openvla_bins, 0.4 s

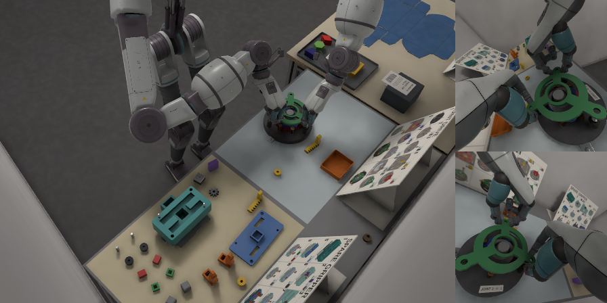R 163 -128 1668, -2 58 81, 42 74 -52, 8, tips 22 37 153, 24 77 154, 9 54 81. L 299 -117 1666, -5 58 82, 57 -66 50, 6, tips 21 -40 153, 23 -79 155, 9 -55 84. Base. Camera 2249, 3 -56 -83

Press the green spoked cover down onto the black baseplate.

125 120 128 126 140 148 0 128 128 128 128 127 128 128 129 126 123 130 120 127 141 148 0 127 136 130 126 120 131 128 128 125 128 128 128
